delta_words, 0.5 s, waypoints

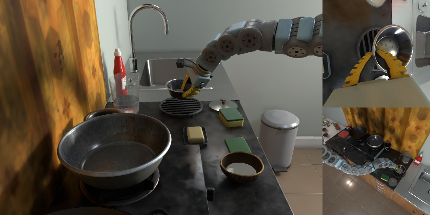R 76 448 1022, -41 83 37, -18 -47 86, 0. Base. Camera 534, -2 44 90, 100 4 0

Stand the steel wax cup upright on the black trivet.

R left 2 down 24 near 3 tipnear 2 tipright 1 close 1 B500500500
